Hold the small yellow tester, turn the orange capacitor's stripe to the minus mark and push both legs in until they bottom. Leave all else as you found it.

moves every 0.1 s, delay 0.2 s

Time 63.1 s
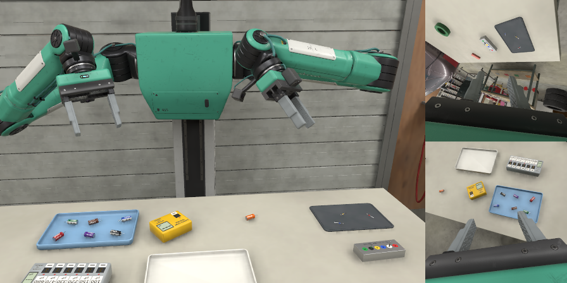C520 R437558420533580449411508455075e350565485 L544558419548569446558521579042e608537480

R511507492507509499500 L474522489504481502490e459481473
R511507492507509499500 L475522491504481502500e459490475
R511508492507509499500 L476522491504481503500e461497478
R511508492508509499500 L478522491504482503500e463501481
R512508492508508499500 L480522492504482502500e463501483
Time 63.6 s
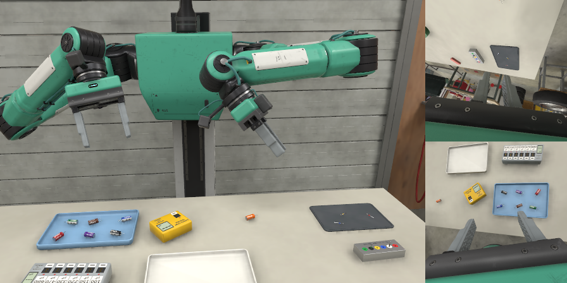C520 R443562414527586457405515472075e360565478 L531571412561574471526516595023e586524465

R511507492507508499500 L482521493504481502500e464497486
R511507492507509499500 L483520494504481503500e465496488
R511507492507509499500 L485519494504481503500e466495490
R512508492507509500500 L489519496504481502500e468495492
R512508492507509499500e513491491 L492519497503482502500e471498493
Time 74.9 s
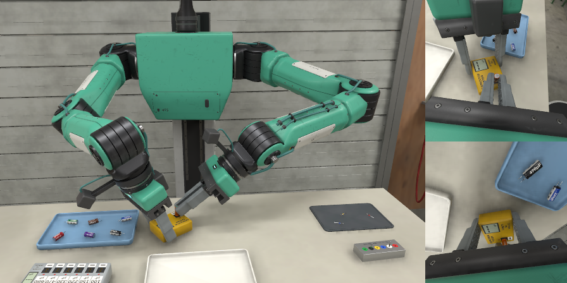C520 R472602393527594521438500578054e409563461 L477597401422561484481501598009e592554469

hold
hold
R499499502500500500521 L499502501501500499513
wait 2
R499498501
R499497501 L501498501
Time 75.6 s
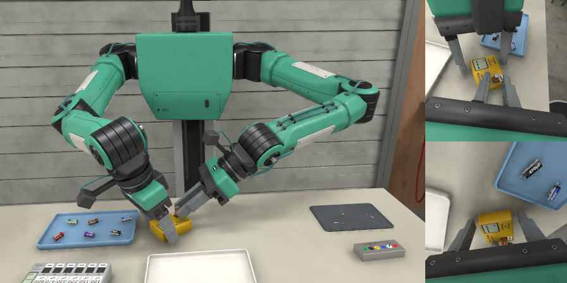C520 R472602393527594521438500578075e409563461 L477598401422561485481500598022e592554469

R499493501 L504495502
R498488501 L509491503e506495503
R497481502 L516485505e512492507
R497475502 L522479507e516490510
R495469504 L528473508
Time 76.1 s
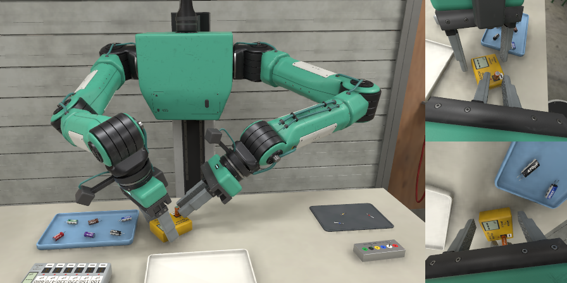C520 R471600393527594521438500578075e408562461 L479596401423561484481500598022e594553470

R493465505 L530470509
R491464507e490482498 L527472508
R491465508e487477497 L521478506
R492470508e488476497 L511488504
R494477506e491479498
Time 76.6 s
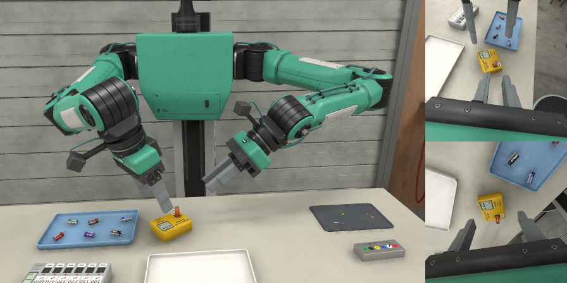C520 R469584395527594520438501578075e405555460 L493583405423561484480501598022e605547478

R497487503e496487500
R498495502
hold
hold
hold
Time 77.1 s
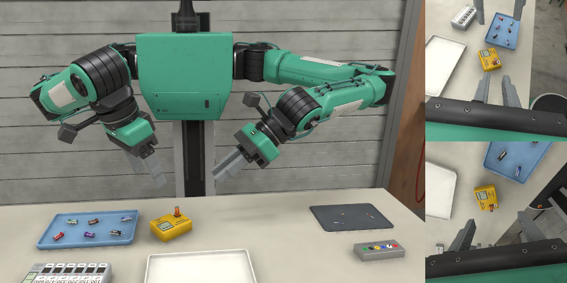C520 R467574397526594521438500578075e399547459 L496580405423561484481500598022e607546480

hold
hold
hold
hold
hold
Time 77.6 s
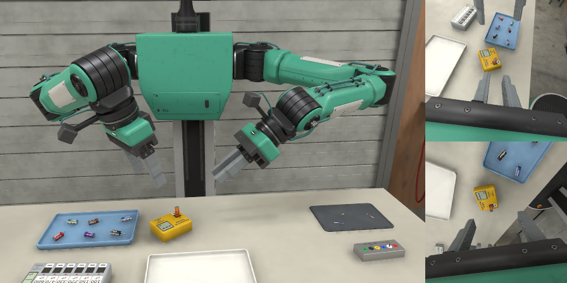C520 R467574397526594521438500578075e399547459 L496580405423561484481500598022e607546480

hold
hold
hold
hold
hold
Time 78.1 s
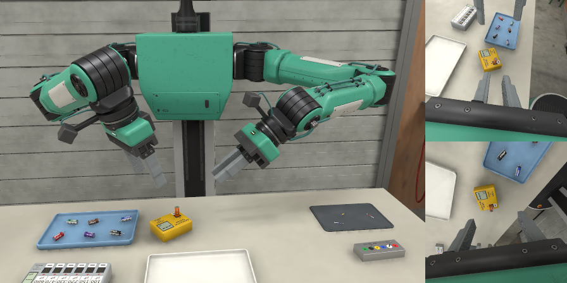C520 R467574397526594521438500578075e399547459 L496580405423561484481500598022e607546480

done
